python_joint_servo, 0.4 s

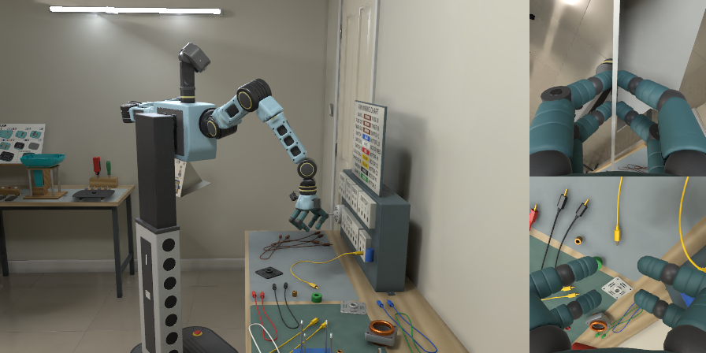R joints 14 123 -81 97 -46 31 135, 151 -657 193, 0 -8 -100, 100 0 0, 31, tips 19 -24 110, 19 24 110, -19 23 109, -19 -23 109. L joints 93 111 -84 113 -87 113 2, 244 516 362, -25 0 -97, 97 0 -25, 0, tips 19 4 129, 19 -9 129, -19 -9 130, -19 3 130. Torso joints 842. Base. Camera -911 -1789 713, 60 78 -21, 79 -61 1
right.servo_j([0.253, 2.143, -1.421, 1.688, -0.808, 0.546, 2.358])
right.gripper.move(0.031)
right.move_thumb(0.019, -0.024, 0.110)
right.move_index(0.019, 0.024, 0.110)
right.move_middle(-0.019, 0.023, 0.109)
right.move_ring(-0.019, -0.023, 0.109)
left.servo_j([1.628, 1.937, -1.472, 1.978, -1.516, 1.971, 0.043])
left.gripper.move(0.000)
left.move_thumb(0.019, 0.004, 0.129)
left.move_index(0.019, -0.009, 0.129)
left.move_middle(-0.019, -0.009, 0.130)
left.move_ring(-0.019, 0.003, 0.130)
torso.move(0.842)
base.move(0.000, 0.000, 0.000)

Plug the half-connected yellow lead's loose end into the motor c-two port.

right.servo_j([0.252, 2.142, -1.419, 1.688, -0.808, 0.547, 2.359])
right.gripper.move(0.032)
right.move_thumb(0.019, -0.024, 0.109)
right.move_index(0.019, 0.024, 0.109)
right.move_ring(-0.019, -0.024, 0.109)
left.servo_j([1.628, 1.933, -1.470, 1.977, -1.518, 1.973, 0.045])
left.move_thumb(0.018, -0.013, 0.119)
left.move_index(0.019, 0.026, 0.100)
left.move_middle(-0.020, 0.028, 0.097)
left.move_ring(-0.019, -0.029, 0.105)
